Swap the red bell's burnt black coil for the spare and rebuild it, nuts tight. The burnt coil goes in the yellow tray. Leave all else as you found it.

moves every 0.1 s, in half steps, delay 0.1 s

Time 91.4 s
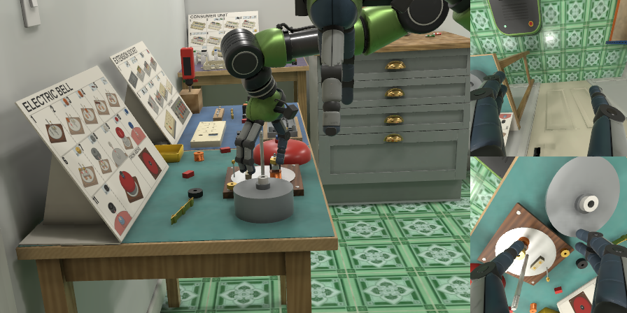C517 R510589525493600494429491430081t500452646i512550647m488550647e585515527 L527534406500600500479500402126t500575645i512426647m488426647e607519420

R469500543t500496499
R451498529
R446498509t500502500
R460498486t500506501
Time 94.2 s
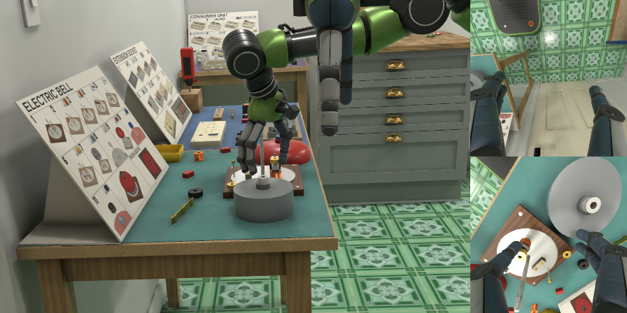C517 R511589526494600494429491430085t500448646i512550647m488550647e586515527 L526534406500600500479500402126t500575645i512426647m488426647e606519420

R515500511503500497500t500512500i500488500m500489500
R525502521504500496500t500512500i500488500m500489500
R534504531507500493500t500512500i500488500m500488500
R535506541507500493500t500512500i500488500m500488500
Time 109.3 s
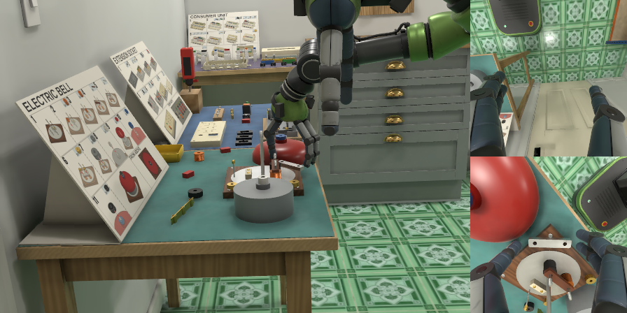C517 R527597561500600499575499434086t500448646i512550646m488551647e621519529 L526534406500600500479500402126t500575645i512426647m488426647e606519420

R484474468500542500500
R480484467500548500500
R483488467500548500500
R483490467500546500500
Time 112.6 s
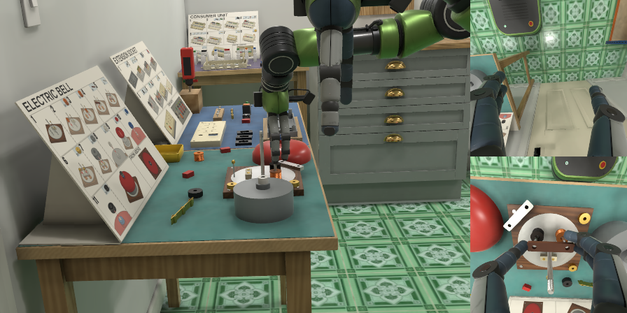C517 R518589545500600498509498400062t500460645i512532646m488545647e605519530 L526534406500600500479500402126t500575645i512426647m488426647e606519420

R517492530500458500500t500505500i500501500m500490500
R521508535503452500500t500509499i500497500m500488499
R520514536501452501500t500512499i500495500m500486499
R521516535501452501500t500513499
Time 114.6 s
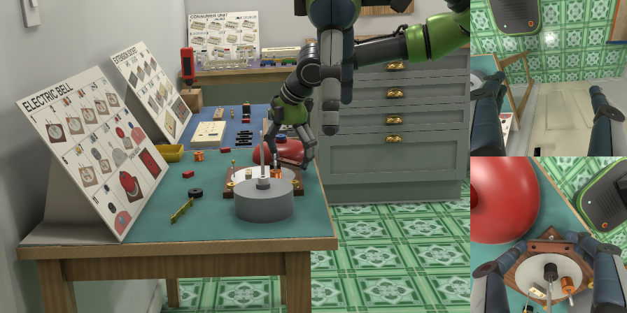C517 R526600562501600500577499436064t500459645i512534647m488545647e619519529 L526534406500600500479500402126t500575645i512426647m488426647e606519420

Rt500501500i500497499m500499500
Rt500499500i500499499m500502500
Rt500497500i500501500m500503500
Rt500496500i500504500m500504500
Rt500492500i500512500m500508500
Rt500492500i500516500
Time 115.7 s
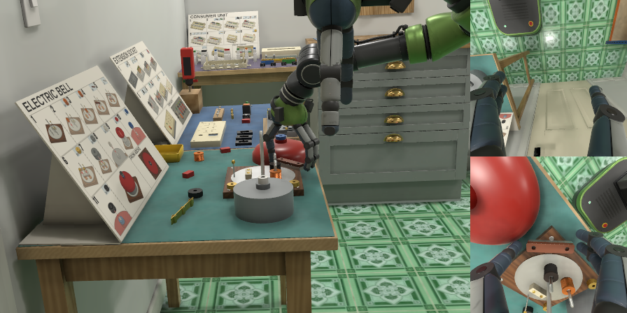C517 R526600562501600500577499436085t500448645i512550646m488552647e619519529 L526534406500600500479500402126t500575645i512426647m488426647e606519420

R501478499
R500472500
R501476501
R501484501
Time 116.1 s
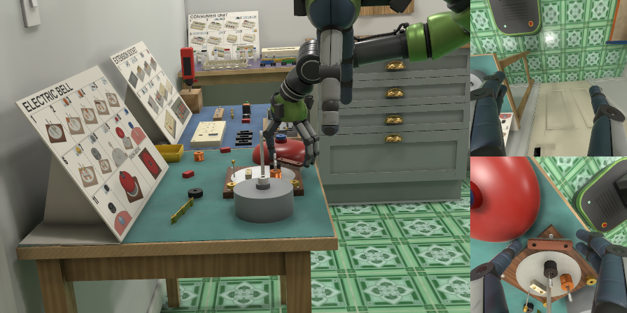C517 R526598562501600500577499436085t500448645i512550646m488551647e620519529 L526534406500600500479500402126t500575645i512426647m488426647e606519420

R503492500
hold
hold
hold
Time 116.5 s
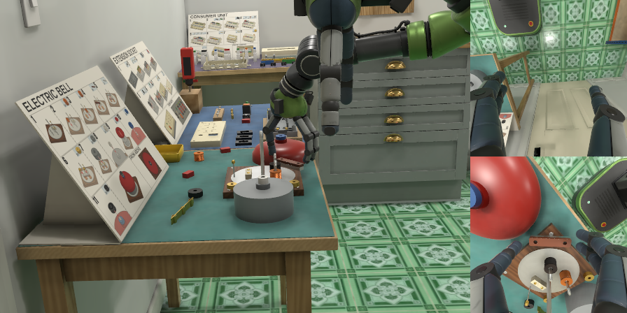C517 R526596562501600500577499436085t500448645i512550646m488551647e621519529 L526534406500600500479500402126t500575645i512426647m488426647e606519420

R499486499t500504500i500495500m500496500
R496474496t500512500i500487500m500488500
R488466487t500512500m500488500
R481466477t500512500i500488500m500488500
R473470471501498501500t500512500i500488500m500488500
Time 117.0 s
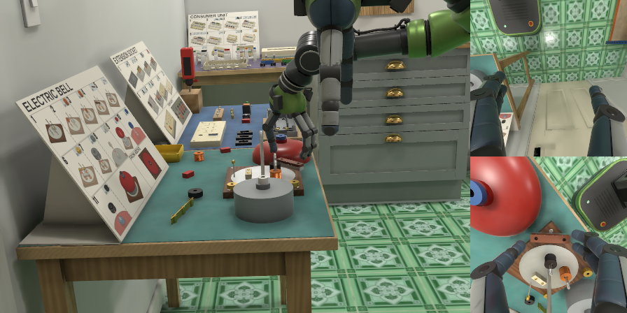C517 R526593561501600500577499436068t500457646i512541646m488543647e621519529 L526534406500600500479500402126t500575645i512426647m488426647e606519420

R469474466t500512500i500488500m500488500
R466478463t500504500i500497500m500497500
R466484463499498501500t500517495i500487497m500487497
R472500469499498501500t500502500i500499500m500498500
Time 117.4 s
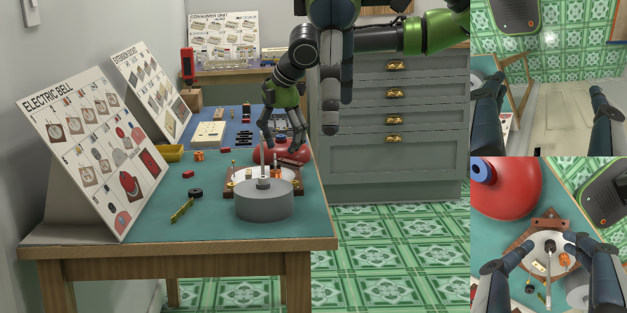C517 R521589557500600500577500437045t500469646i512530646m488531647e618519530 L526534406500600500479500402126t500575645i512426647m488426647e606519420

R477518475t500515496i500488498m500488498
R488536484t500496502i500502501m500501501
R495546491
R500546497
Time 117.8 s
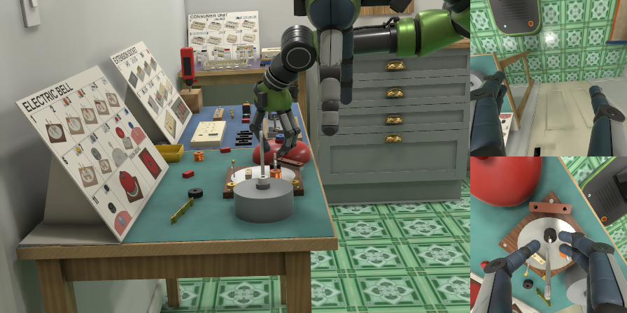C517 R516590552500600500578500437026t500480643i512522645m488523645e615519530 L526534406500600500479500402126t500575645i512426647m488426647e606519420

R501540501i500502501
R503526500
hold
R503504500
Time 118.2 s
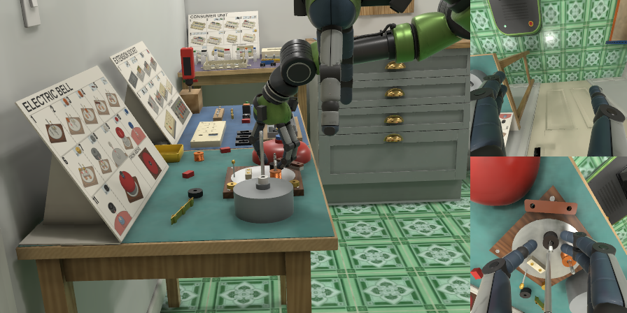C517 R516597551500600500578500437036t500473645i512526646m488526646e613519531 L526534406500600500479500402126t500575645i512426647m488426647e606519420

hold
hold
Rt500508500i500492500m500492500
Rt500512500i500488500m500489500
Rt500512500i500488500m500488500
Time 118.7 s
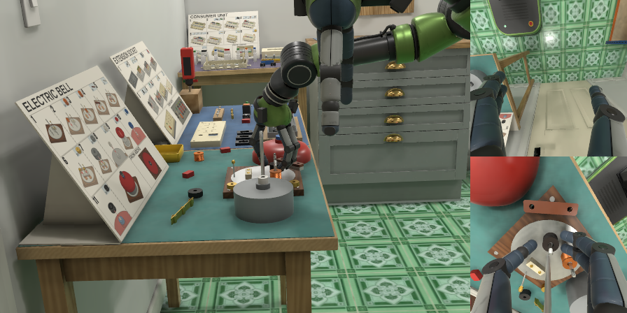C517 R516598551500600500578500437034t500474645i512525647m488526646e613519531 L526534406500600500479500402126t500575645i512426647m488426647e606519420

Rt500502500i500498500m500499500
Rt500505498i500496498m500496499
Rt500510495i500492496m500493497
Rt500512495i500490497m500491497
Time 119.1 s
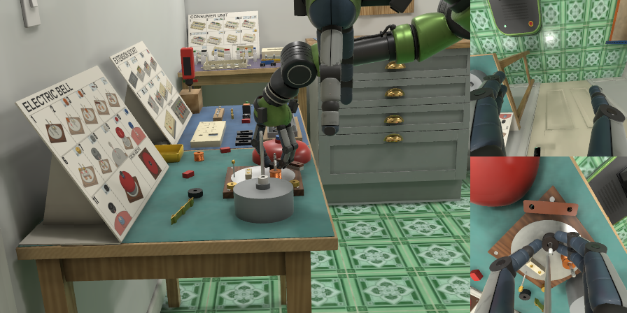C517 R516598551500600500578500437019t500482646i512518647m488518647e613519531 L526534406500600500479500402126t500575645i512426647m488426647e606519420

Rm500491497
R501492499t500510496i500491497m500490496
R501480499
R501464499m500490497
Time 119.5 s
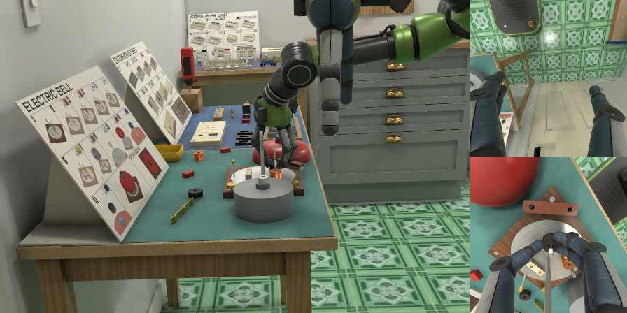C517 R516598552500600500578500437015t500484644i512516646m488517646e613519531 L526534406500600500479500402126t500575645i512426647m488426647e606519420

R501448499
R501436499
R500432500
R502426496
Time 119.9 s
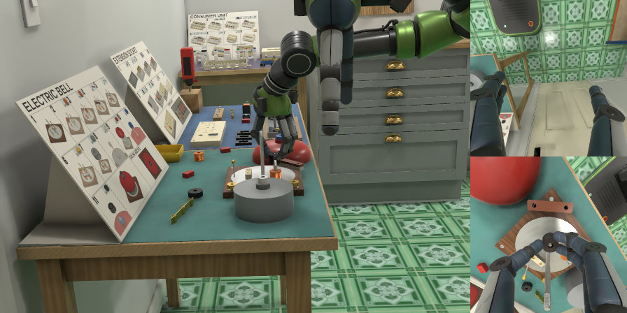C517 R516591551500600500578500437015t500484644i512516646m488517646e615519531 L526534406500600500479500402126t500575645i512426647m488426647e606519420

R503418492
R504420469501498499500
R507434437
R502456405
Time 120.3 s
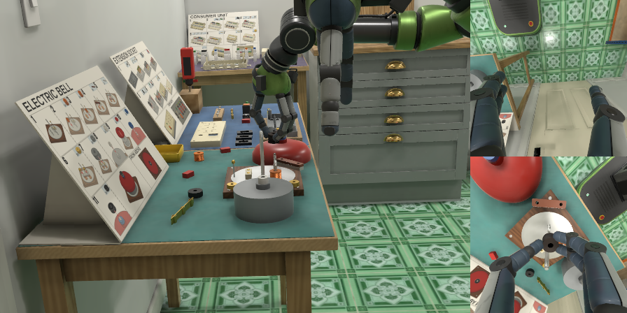C517 R516578550499600500578500437015t500484644i512516646m488517646e616519530 L526534406500600500479500402126t500575645i512426647m488426647e606519420

R495480385500498500500
R479494380
R458504384
R441506394
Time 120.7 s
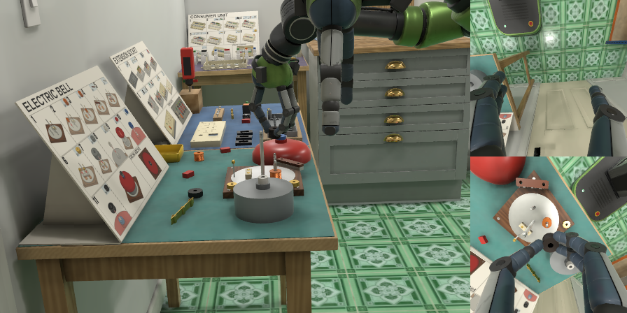C517 R516573534500600501579501438015t500484644i512516646m488517646e616519531 L526534406500600500479500402126t500575645i512426647m488426647e606519420

R429506408
R432504426499498501500
R444502445
R465500465
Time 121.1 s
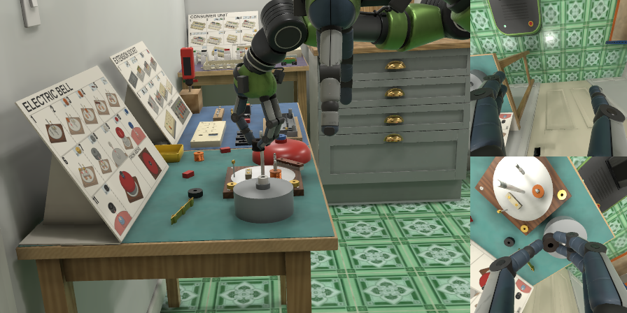C517 R505575518500600501579501439015t500484644i512516646m488517646e603519528 L526534406500600500479500402126t500575645i512426647m488426647e606519420

hold
hold
hold
hold
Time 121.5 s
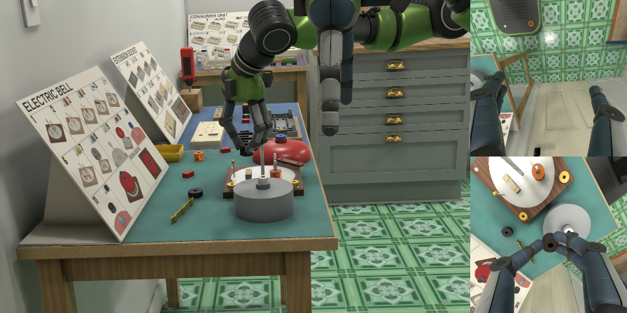C517 R501575513500600501579501439015t500484644i512516646m488517646e598518526 L526534406500600500479500402126t500575645i512426647m488426647e607519420

hold
B500499500
B501495500
B503486500
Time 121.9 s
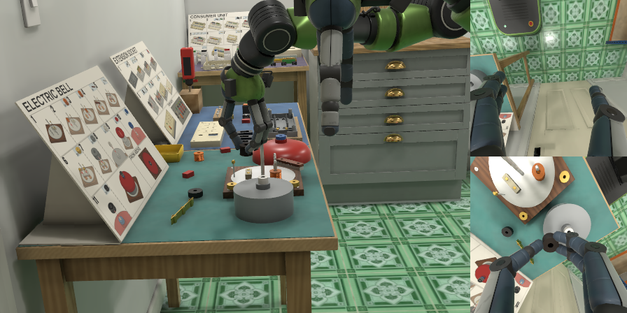C517 R500575513499600500579501439015t500484644i512516646m488517646e598518526 L526534406500600500479500402126t500575645i512426647m488426647e606519420

B505475500
R501500507499500499500t500510497m500489496 B507464500
B509455499
B511447499
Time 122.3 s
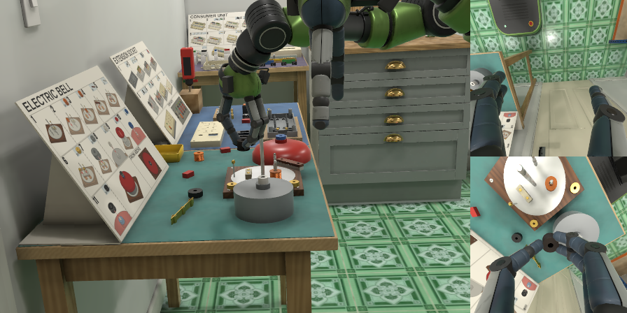C517 R499575524500600501579501439015t500484644i512516646m488517646e597518535 L525535417500600500479500402126t500575645i512426647m488426647e605519430

R501500504 B512441499
B513436500
R501498499 B514433500
B514431500
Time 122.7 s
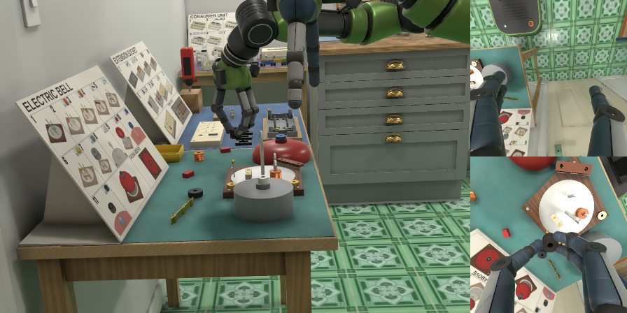C517 R495575546500600500579500439015t500484645i512515646m488517646e593518559 L521534439500600500478500402126t500575645i512426647m488426647e601519453

B514432499
B514433499
B513437499
B512442499
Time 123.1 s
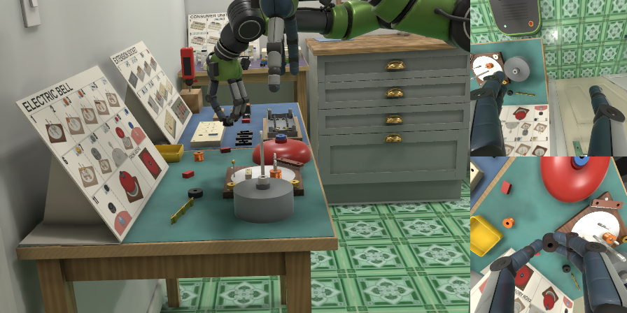C517 R490575578500600500579500439015t500484645i512515646m488517646e588518587 L515534471500600500478500402126t500575645i512426647m488426647e596519481

B510450499
B509458500
Ri500493498 B506467500
B505477500
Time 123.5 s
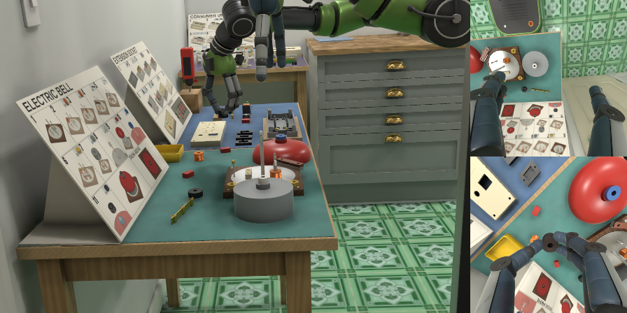C517 R487575597500600500579500439015t500484645i512515646m488517646e585518609 L512534490500600499478499402126t500575645i512426647m488426647e593519503

B502488500
B504497500
B512500500
B525499500
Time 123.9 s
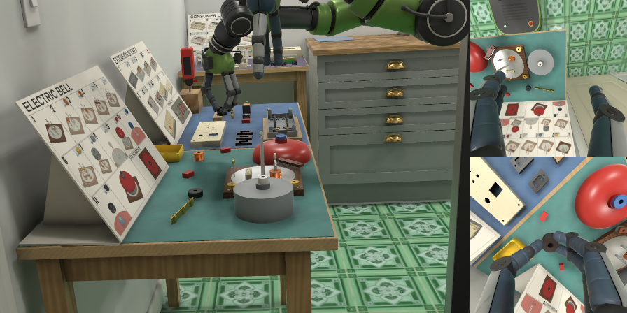C517 R486575604500600500579500439015t500484645i512516646m488517646e583518615 L511534496500600499478499402126t500575645i512426647m488426647e592519509

B536497500
B545496500
B551496500
B554496500
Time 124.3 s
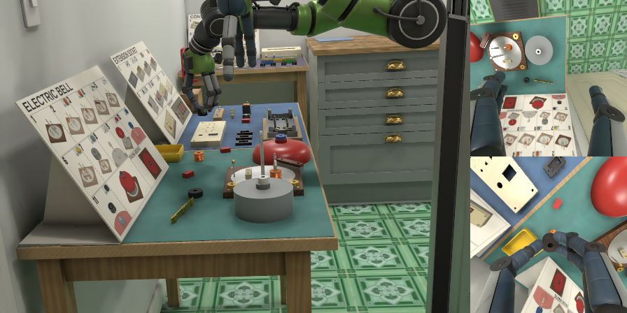C517 R471575604500600500579500439015t500484645i512516646m488517646e570518616 L496534497500600500478500402126t500575645i512426647m488426647e578519511

B552496500
B547496501
B539497501
B529498500
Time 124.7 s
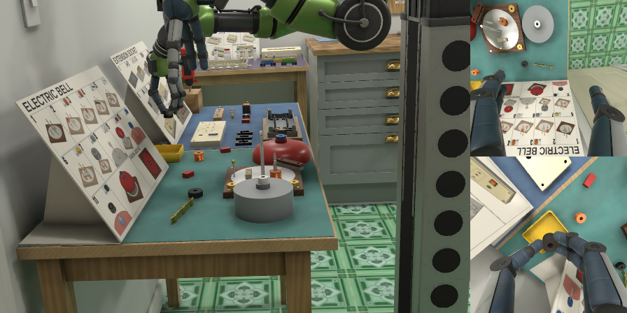C517 R451575607500600500579500439015t500484645i512516646m488517646e549518619 L476535500500600500478500402126t500575645i512426647m488426647e557519513

B517499500
hold
hold
hold
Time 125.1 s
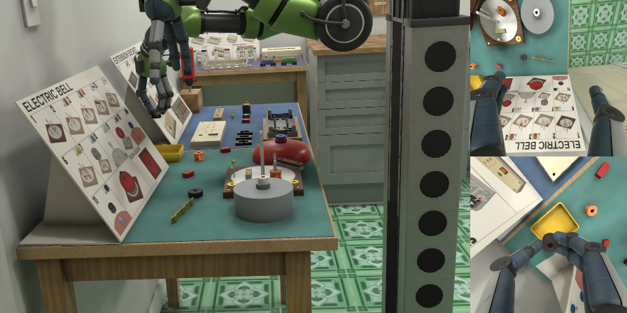C517 R443575608500600500579500439015t500484645i512516646m488517646e541518620 L468535501500600500478500402126t500575645i512426647m488426647e550519514

hold
hold
hold
hold
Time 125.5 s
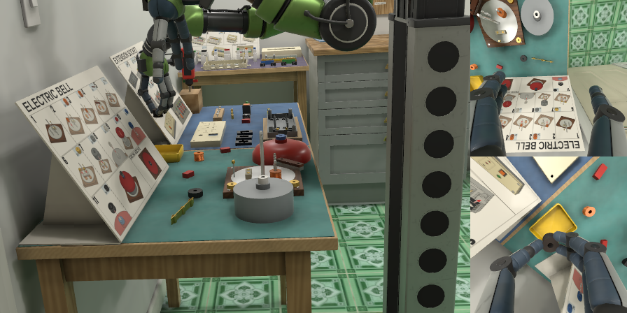C517 R444575607500600500579500439015t500484645i512516646m488517646e541518620 L469534500500600500478500402126t500575645i512426647m488426647e549519514

hold
hold
R506514495 L506498500
R505532490
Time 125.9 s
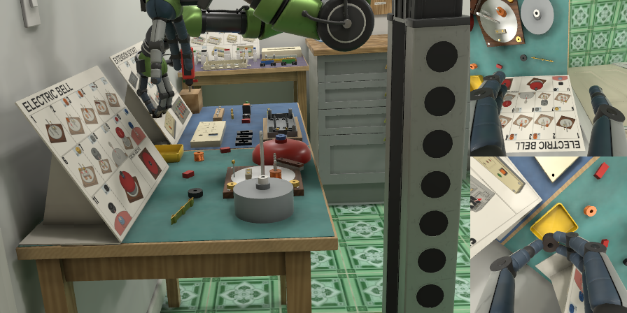C517 R444575608500600500579500439015t500484645i512516646m488517646e541518620 L469534500500600500478500402126t500575645i512426647m488426647e549519514

R505554485
R505566482
R506578480
R508584482
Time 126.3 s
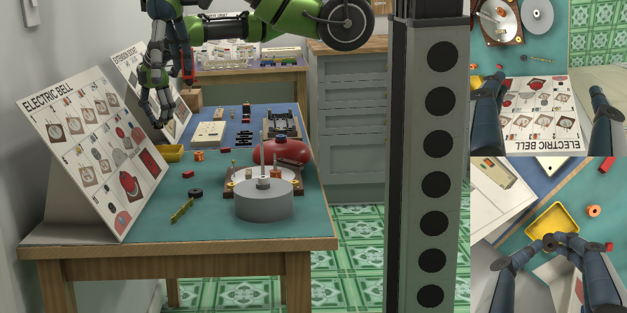C517 R444583605500600500579500439015t500484645i512516646m488517646e540518619 L469535500500600500478500402126t500575645i512426647m488426647e549519514

R508582488
R506576495499500501500
R504562499
R501546501
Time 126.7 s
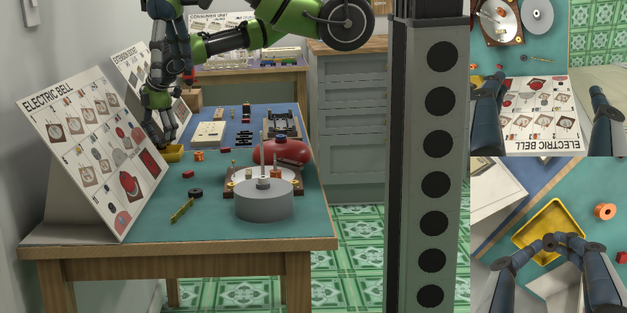C517 R445595603500600500579500439015t500484645i512516646m488517646e538517618 L469534500500600500478500402126t500575645i512426647m488426647e549519514

R501526501
hold
R503502500
R503500500
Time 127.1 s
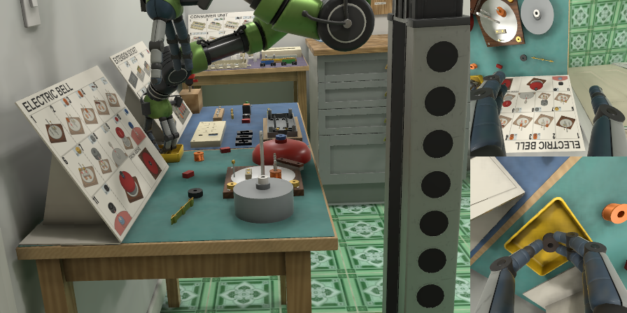C517 R445601603500600500579500439015t500484645i512516646m488517646e536517618 L469535500500600500478500402126t500575645i512426647m488426647e549519514

hold
hold
Rt500505498i500496499m500494498
Rt500501500i500500501m500500501
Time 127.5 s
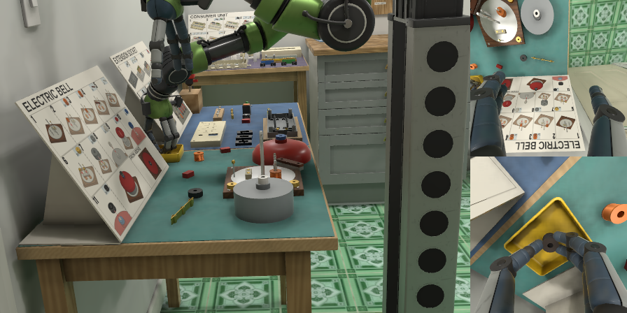C517 R445601603500600500579500439015t500484645i512516646m488517646e536517618 L469534500500600500478500402126t500575645i512426647m488426647e549519514

Rt500498500i500502500m500502500
Rt500498500i500503500m500503500
Rt500496500i500504500m500504500
Rt500492500i500509500m500508500
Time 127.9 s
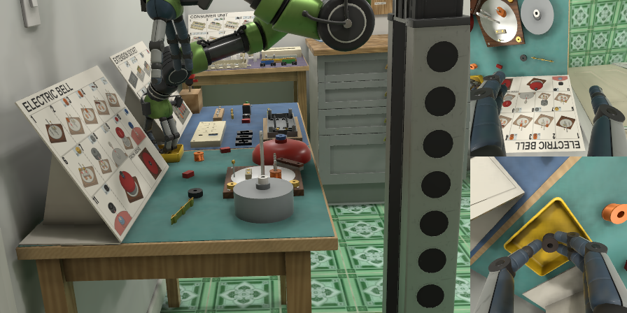C517 R445602603500600500579500439020t500481645i512518646m488519646e536517618 L469535500500600500478500402126t500575645i512426647m488426647e549519514

Rt500492500
hold
hold
hold
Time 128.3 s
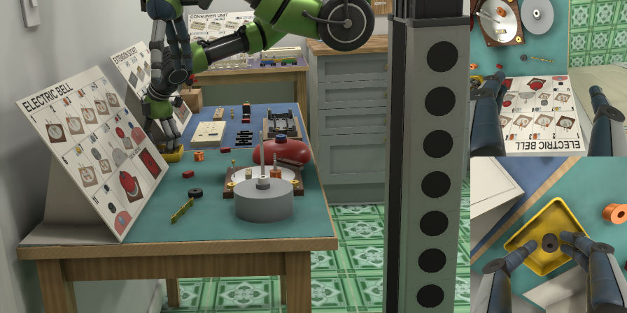C517 R445602603500600500579500439036t500473645i512526647m488526647e536517618 L469534500500600500478500402126t500575645i512426647m488426647e549519514

R501490501
R501472501
R503450500
R506428500500502500500
R517430495500510500500
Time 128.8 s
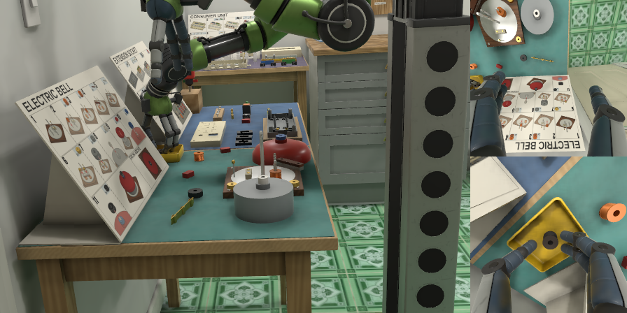C517 R445599603500600500579500439036t500473645i512526647m488527647e538517618 L469535500500600500478500402126t500575645i512426647m488426647e549519514

R536448492500524500500
R556478484500536500500
R567500482500546500500
R573512479500550500500
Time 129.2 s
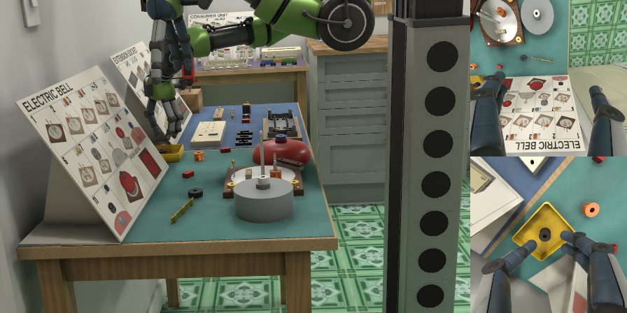C517 R448590602499600500575500433036t500473645i512526647m488527647e542518619 L469534500500600500478500402126t500575645i512426647m488426647e549519514

R574518480500552500500
R574520480500552500500
R573520482500550497500
R564516484500544497500
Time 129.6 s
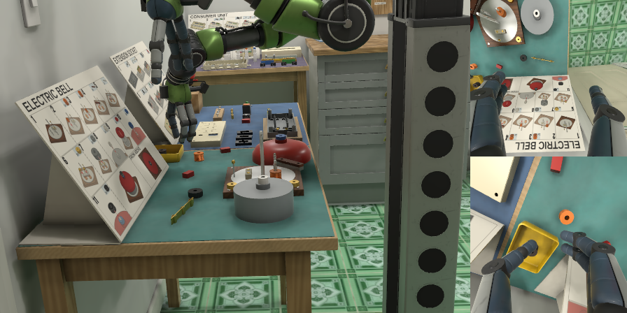C517 R461592599499600500550500414036t500473645i512526647m488527647e547519620 L469534500500600500478500402126t500575645i512426647m488426647e549519514

R553512487500534497500
R536508492500524500500
hold
hold
